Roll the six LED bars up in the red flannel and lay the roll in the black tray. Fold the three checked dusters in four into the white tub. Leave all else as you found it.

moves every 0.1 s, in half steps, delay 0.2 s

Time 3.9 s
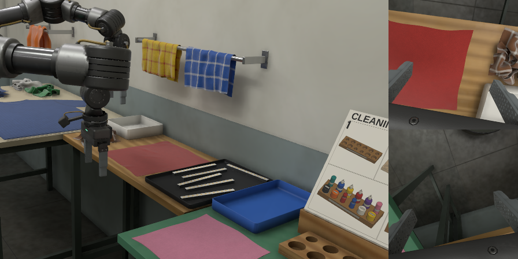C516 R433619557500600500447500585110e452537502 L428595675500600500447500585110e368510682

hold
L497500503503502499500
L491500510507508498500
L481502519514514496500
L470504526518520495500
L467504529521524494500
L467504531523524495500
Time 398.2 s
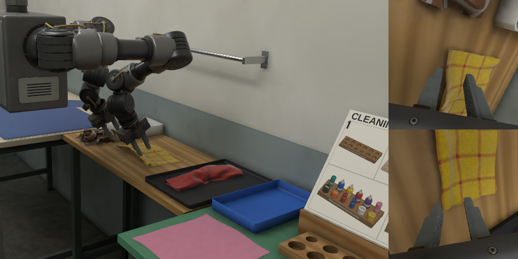C516 R459635647535587535568450554031e484538616 L426635690540586530568450554031e404535715

hold
R500498500501506503500 L508496502501506503500
R500494500503514503506 L515492505502514507505
R499490504506524508500 L527488509502524513500
R498490508507528511510 L532488511501530517508
R497490510509532511500 L539488510502534520500
R498492508509534511504e485478520 L539488509502536520504
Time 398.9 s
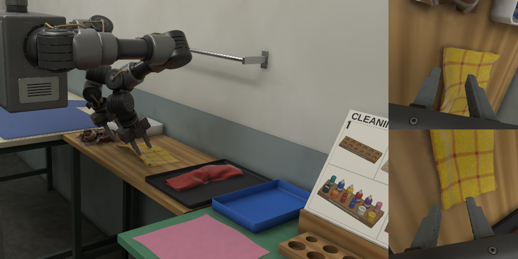C516 R459633648536587534575452545041e483537617 L429633691538588527576453545041e400532721

R495492509509534511500e483476520 L540488507502538520500e485476514
R495492509509534511504e487484513 L538490506502536520504
R492494510508532513500e496492507 L538492506502536520500
R494496513509532511504 L537494504502536520504
R496498513509532511500 L535496501504536520500
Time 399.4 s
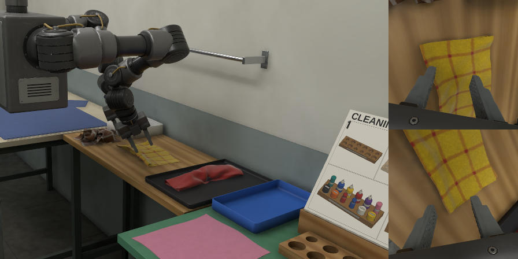C516 R458632650536588530589457518049e481533620 L438631693530594519592467520049e397527724

R493498515509534511503 L535496501505536518503
R493498515508534513500 L534498498503536518500
R493498516511536512503e487488513 L536498499501536515503
R492500518511536512500e484486518 L537502497498538514500
R489502522511536510503e484498518 L537504495496538511500
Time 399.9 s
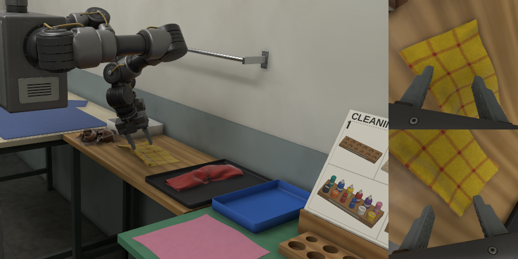C516 R457631653535590527594467490059e479532622 L447630693519597514598482490059e401525719

R487504527511536512500e486504517 L540506494497538510500
R484508529511538512500e486514518 L541508490497540510505
R486508529511538512500 L542510488497540510500
R486508531511538512505 L542510486497540510503
R485510533511536510500 L538512487497538510500
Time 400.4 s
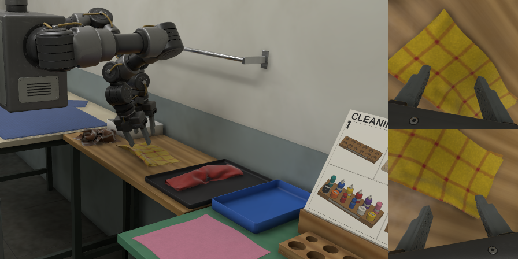C516 R454632659534591524588478458061e475533626 L456631692512599506591491459064e405526713

R484510530511536510500 L537514489496538511500e525528462
R486512529511538510500 L533516490496538511500e523540461
R487514527511538512505e482506517 L531520489496540511504e525544456
R488516523509538511500 L526520490497540510500e524540453
R491514520510534509500 L524520491499538510500e522540451
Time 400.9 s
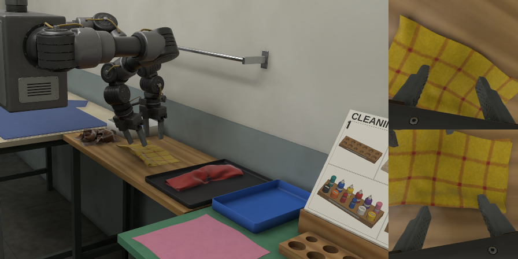C516 R450635667533592522572490432071e471537630 L465635689504600500574497433071e412534703

R491520514508526509500 L517524493498528508500e517540453
R494526511506518506500 L513530494499518504500e511540466
R497532510 L511532497e508540475
R496544507 L506542496500504500500e506550475
R494540504 L503538499e505546478
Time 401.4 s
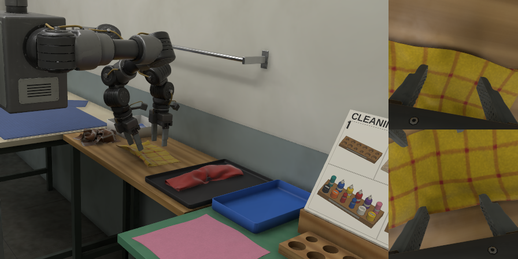C516 R449640671531593520555500417071e469541632 L470640687498600498556499417071e416543693

R497528501 L502528501e501534485
R499514502
hold
L500500500
hold
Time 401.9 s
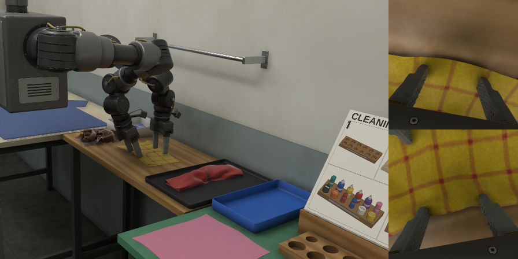C516 R448647672531593520555500416071e468546632 L471647687497600497555499416071e416550690

hold
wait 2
R500492500501500498500 L500498500
R498486499501502496500 L500498500502498501500
R498484499503502497500
R500486500503502497500 L500498500
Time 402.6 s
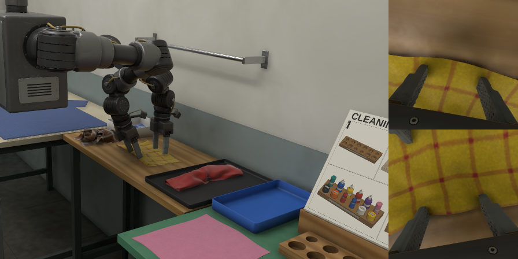C516 R448646672532592521555500416071e468546633 L471647687498600498555499417071e416550690

R509490505 L502498501
R513496511501502498500
R512506508 L502502501
R505512504
R500514500 L500502500
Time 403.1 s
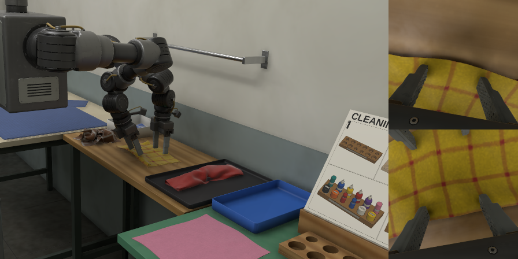C516 R449644673534591522553500415071e468545633 L471647687497600498556500417071e416550689

R500512500 L498502499
R500508500
hold
hold
hold
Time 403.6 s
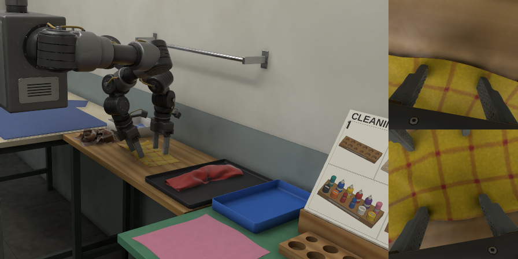C516 R450646673534591522553500415071e467547633 L471647687497600498556500417071e416551689

R500502500 L500502500
R500504500 L500504500
R502506501 L500508500
R502506501 L500508500
L500510500
R502506501
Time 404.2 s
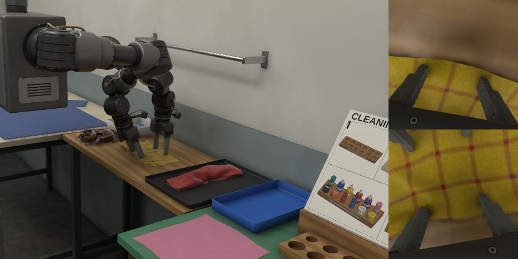C516 R450647673534591522553500415071e468547633 L471648687497600498556500417071e416551688

hold
hold
R502508501498500499494 L500508500499500502495
hold
hold
hold
